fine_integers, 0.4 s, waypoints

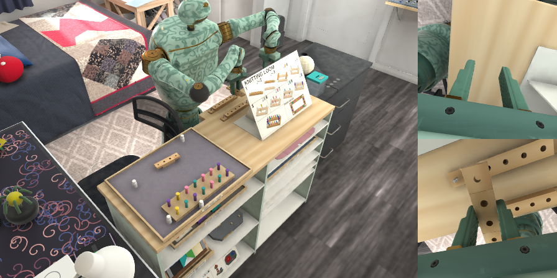R 375 63 89, 5 0 -100, -7 -100 0, 27. L 373 329 100, 0 1 -100, 100 0 0, 36. Base. Camera 1341 -1010 1050, -55 50 -67, 68 73 -2
37533,6251,8931,31383,-1085,769,2701,37255,32878,10041,-22123,-22215,-15,3599,0,0,0

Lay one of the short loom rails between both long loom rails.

37295,10649,5406,31473,326,857,1628,37257,32873,10061,-22133,-22224,-3,3599,22,-19,3
